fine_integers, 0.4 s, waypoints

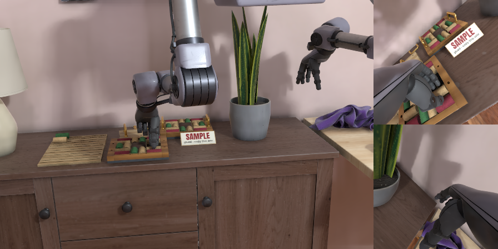R 301 -328 185, 0 1 -100, 100 0 0, 96, tips 15 -12 123, 26 105 124, 5 106 125, -16 106 122, -40 102 103. L 274 259 41, -19 4 -98, -96 21 19, 24, tips 15 -27 124, 22 -66 126, 5 -66 125, -12 -43 57, -28 -40 51. Base. Camera -1003 505 499, 92 -26 -29, -28 -96 -3
30133,-32823,18501,-22136,-22183,-192,9600,1503,-1204,12307,2592,10542,12444,500,10633,12532,-1610,10618,12174,-3972,10202,10319,27448,25936,4056,18932,-23432,-2306,2417,1501,-2716,12383,2218,-6633,12569,500,-6633,12467,-1176,-4288,5654,-2773,-4007,5094,0,0,0

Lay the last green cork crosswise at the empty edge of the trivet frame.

30100,-32849,18537,-22114,-22182,-194,9600,1499,-1201,12307,2592,10539,12445,500,10631,12533,-1610,10615,12175,-3972,10200,10320,30244,28880,8676,19120,-23625,-2196,3648,1495,-2127,12467,2300,-7233,12557,500,-7228,12566,-1162,-3987,6459,-2757,-3847,5751,-11,18,0
